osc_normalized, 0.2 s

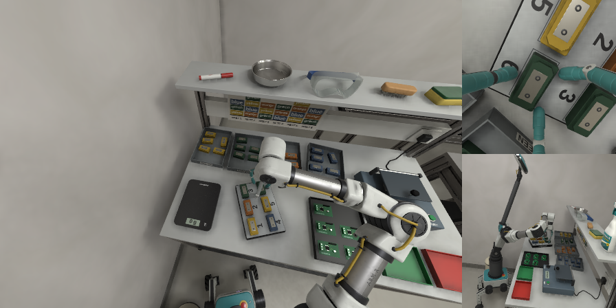R 573 -195 48, 0 0 -100, 1 100 0, 55, tips 0 -35 199, 28 17 200, -29 17 200. Base. Camera 313 -19 737, 56 -9 -82, -16 -99 0

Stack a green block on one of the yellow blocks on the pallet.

[0.004, 0.000, 0.075, 0.001, 0.001, 0.014, 0.37, 0.000, 0.000, 0.000, 0.000, 0.000, 0.000, 0.000, 0.000, 0.000, 0.000, 0.000, 0.000]
